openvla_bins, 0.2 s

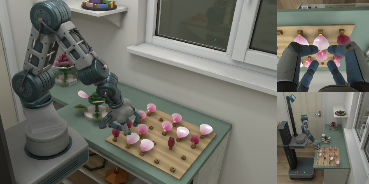R -45 141 1125, 24 63 74, -16 -73 67, 39, tips 0 -29 157, 29 0 157, 0 29 157, -29 0 157. Base. Camera 771, 4 -88 -47

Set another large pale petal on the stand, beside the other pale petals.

131 138 130 128 126 127 63 128 128 128 128 128 128 128 128 128 128 128 128 128 128 128
